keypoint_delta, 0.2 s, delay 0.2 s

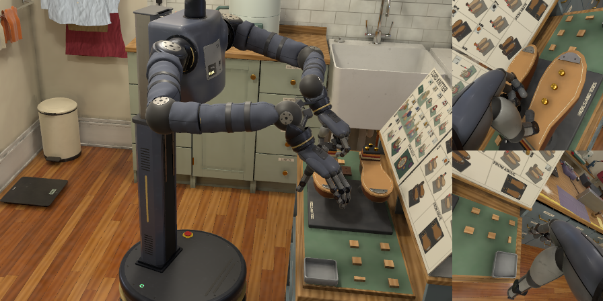R 261 694 1176, 0 100 0, 89 0 -45, 96, tips 15 -12 123, 21 106 124, 4 106 125, -13 107 122, -28 104 102. L 348 746 1498, 0 100 -1, -78 0 62, 13, tips 18 -27 106, 17 -67 108, 6 -44 74, -10 -39 64, -21 -38 58. Base. Camera 923, 1 44 90, 100 -3 0

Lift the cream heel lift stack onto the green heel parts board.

R500500500 L503480545492500493510500506t499500500i500500500m500500500r500499502l500499501 B500500500
